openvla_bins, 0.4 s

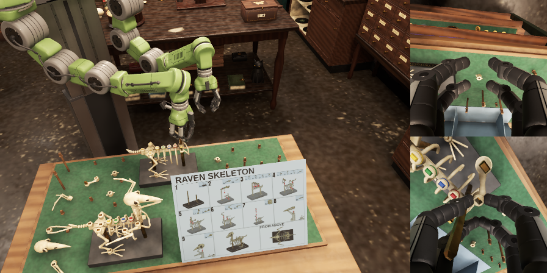R -83 0 1163, 3 72 69, 51 -61 61, 10, tips 18 -13 145, 18 13 146, -18 5 146, -18 -4 146. L 11 -122 1293, 8 85 52, 98 -16 11, 24, tips 18 20 147, 18 -20 146, -18 -19 146, -18 19 146. Base. Camera 979, -4 -73 -69

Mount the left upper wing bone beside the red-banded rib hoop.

128 134 133 128 128 128 0 128 128 128 128 128 128 128 128 128 128 128 128 128 128 128 128 128 128 48 128 128 128 128 128 128 128 128 128 128 128 128 128 128 128
